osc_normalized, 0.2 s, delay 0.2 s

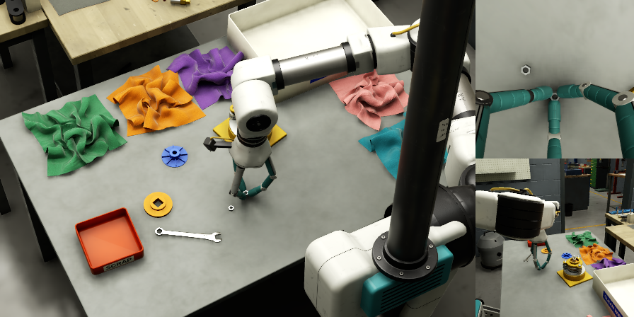R 495 -21 18, 0 0 -100, 53 -85 0, 7, tips 0 -10 199, 9 5 199, -9 5 200. Base. Camera -283 482 1468, 49 -30 -82, -45 -89 6

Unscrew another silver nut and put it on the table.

[0.000, 0.000, 0.000, 0.000, 0.000, 0.000, 1.00, 0.000, 0.000, 0.000, 0.000, 0.000, 0.000, 0.000, 0.000, 0.000, 0.000, 0.000, 0.000]
